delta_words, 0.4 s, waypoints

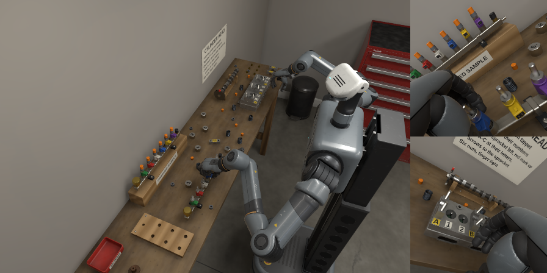R 412 1034 1433, -1 100 -1, -71 0 70, 36, tips 17 21 123, 26 73 125, 6 73 124, -13 40 66. L 17 1113 875, -10 99 7, 91 12 -39, 25, tips 17 -26 123, 25 -67 125, 6 -67 124, -13 -42 57. Base. Camera 1194, 0 71 71, 100 0 0

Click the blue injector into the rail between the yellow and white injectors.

R right 0t500499500i500499500m500502500r500500500 L right 1 down 10 close 15t502479495i499511497m500510496r500501500 B500500499
